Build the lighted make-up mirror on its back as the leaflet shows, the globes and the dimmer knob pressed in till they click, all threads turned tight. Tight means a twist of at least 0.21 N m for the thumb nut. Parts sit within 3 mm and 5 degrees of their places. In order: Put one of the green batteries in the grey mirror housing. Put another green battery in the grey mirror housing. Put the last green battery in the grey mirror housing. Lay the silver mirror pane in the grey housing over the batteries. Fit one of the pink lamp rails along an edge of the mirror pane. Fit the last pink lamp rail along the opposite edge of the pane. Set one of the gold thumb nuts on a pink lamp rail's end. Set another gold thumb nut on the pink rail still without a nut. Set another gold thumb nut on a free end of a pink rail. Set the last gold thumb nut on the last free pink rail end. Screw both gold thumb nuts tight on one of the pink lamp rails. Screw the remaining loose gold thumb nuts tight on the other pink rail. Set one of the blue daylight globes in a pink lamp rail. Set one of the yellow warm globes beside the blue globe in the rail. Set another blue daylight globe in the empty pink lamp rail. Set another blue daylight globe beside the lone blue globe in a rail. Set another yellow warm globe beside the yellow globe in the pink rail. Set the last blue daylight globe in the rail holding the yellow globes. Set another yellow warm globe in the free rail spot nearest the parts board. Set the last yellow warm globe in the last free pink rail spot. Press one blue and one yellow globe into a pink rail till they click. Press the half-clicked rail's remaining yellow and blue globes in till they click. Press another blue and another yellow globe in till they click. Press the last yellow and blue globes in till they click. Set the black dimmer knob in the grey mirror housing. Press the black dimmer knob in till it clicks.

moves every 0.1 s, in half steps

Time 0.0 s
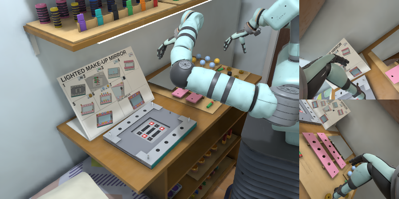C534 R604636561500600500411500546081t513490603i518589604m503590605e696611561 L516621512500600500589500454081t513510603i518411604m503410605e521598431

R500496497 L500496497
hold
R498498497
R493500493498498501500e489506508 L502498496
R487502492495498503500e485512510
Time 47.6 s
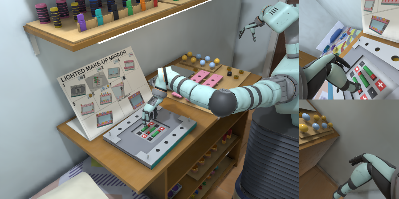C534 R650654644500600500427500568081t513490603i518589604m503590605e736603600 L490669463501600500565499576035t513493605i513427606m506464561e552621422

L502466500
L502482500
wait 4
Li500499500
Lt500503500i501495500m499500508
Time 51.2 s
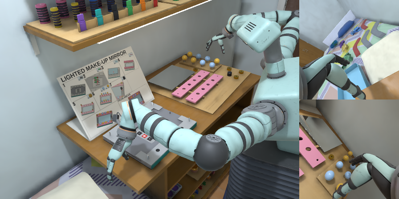C534 R589654602500600500416500555081t513490603i518589604m503590605e681603573 L463666397501600500552500586081t513511603i518414605m503410605e531620366

hold
E498500
E482500
E455500
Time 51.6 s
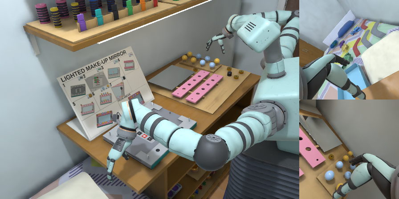C534 R589654602500600500416500555081t513490603i518589604m503590605e681603573 L463666397501600500552500586081t513511603i518414605m503410605e531620366

E429500
E419500
E431500
hold
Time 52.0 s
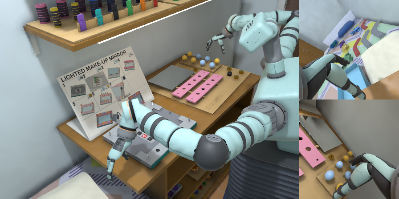C534 R589654602500600500416500555081t513490603i518589604m503590605e681603573 L463666397501600500552500586081t513511603i518414605m503410605e531620366

hold
hold
hold
hold
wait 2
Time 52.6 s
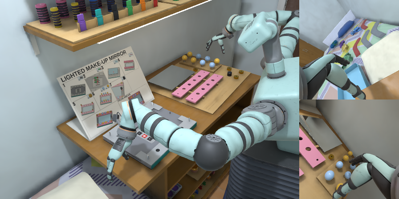C534 R589654602500600500416500555081t513490603i518589604m503590605e681603573 L463666397501600500552500586081t513511603i518414605m503410605e531620366

R479504502500502500500t500504501i500496501m500496500 L507492519500512500500t500496501i500502500m500505500
R448512503499506503500t500510501i500490501m500490500 L515488544501528502500t500490501i500508500m500511500
R415520508499510503500t500511501i500488501m500488500 L523492575501548502500t500489501i500509500m500513500
R392526510497512504500t500513500i500488500m500488500 L531496601500564500500t500487500m500513500
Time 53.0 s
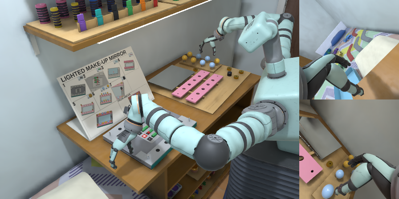C534 R575657603499600499419500559067t513499605i518578606m503580605e672609582 L466665409500600500573500568066t513501605i518424606m503421605e531620366

R381530511497514504500t500506501i500497500m500498500 L535500614500568500500t500495500i500501499m500506500
R378532510500514504500t501526498i500484499m500492499e370598558 L540502619502570499500t500495500i500502499m500504500
R390534507500512504500t500502500i500498500m500496500e382574532 L541502618502566499500i500499500m500501500
R410538502500510504500t501519497i500488499m500492499 L541500618502562499500t500485499i500507500m500505500
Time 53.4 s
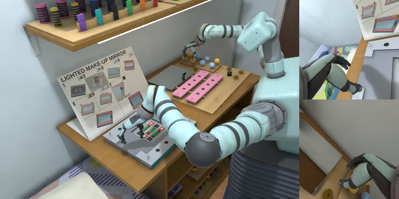C534 R549666606497600496426500567044t513514605i518568605m503572605e646629595 L474666436500600499597501524057t513495605i518425605m504426605e527622370

R449538500t500490500i500505500m500500501 L544498619502558499500t500499500i500502500m500501500
R485534501m500501500 L544500619502554499500t501486499i500511500m500505500
R500520500 L543500621502550499500t500506500i500499500m500499500
R502506499i500503500m500501500 L543502621502546499500
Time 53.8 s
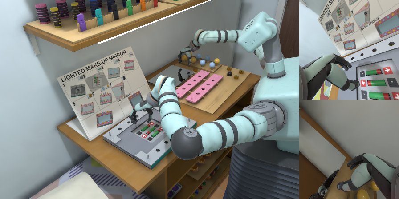C534 R545672606496600497427499568053t513507605i518572605m503573605e639634596 L484666462500600499599500484045t513488604i518431606m504429605e518627382

L540502620502542499500
L539502621502538499500
L537502622502534499500
L537500622502530499500
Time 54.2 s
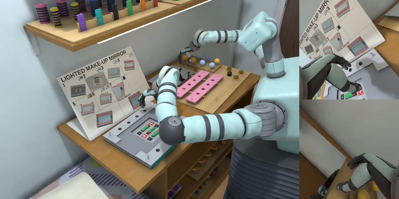C534 R545673606496600497427499568054t513506605i518572605m503573605e639634596 L492667489500600499590499457054t513494604i518428606m504428605e510632402

L534500621503526501500
L532502620503522501500
L528502622503516501500
L524502624502512499500
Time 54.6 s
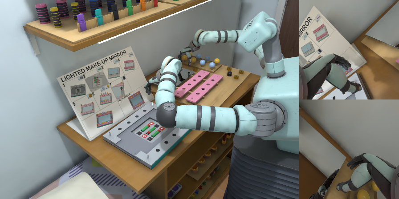C534 R545673606496600497427499568054t513506605i518572605m503573605e639634596 L498668517500600499583499444054t513494604i518427606m504428605e509635426

L520502624504508500500
L515502622506504499500
L510502617508502498500
L508504607508500498500
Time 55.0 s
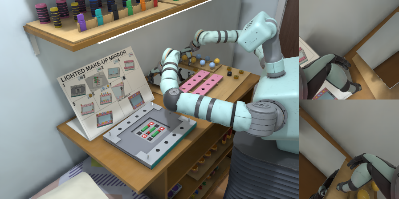C534 R545673606496600497427499568054t513506605i518572605m503573605e639634596 L501669544503600502581499441054t513494604i518427606m504428605e517637452

L504512573506498499500
L501520535505498502500
L499514512
R500496496
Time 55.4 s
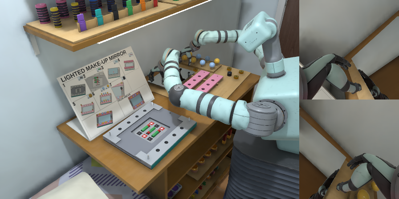C534 R545673606496600497427499568054t513506605i518572605m503573605e639634596 L501673552502600505581501442054t513494604i518427606m504428605e522639462

L501498497502500499500
hold
hold
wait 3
L502496495
